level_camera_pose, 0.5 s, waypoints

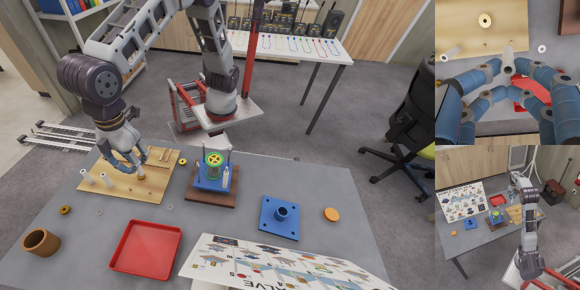R -221 437 325, 0 100 0, 97 0 -26, 9, tips 18 -12 146, 18 14 146, -18 4 144, -18 -7 144. Base. Camera 1422, 3 73 68, 100 -4 0
R445609331500600500597500474009t500500500i500500500m500500500r500500500 B500500500

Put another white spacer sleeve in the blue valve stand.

R487591330500600500595500470000t500514494i500480491m500487494r500512494
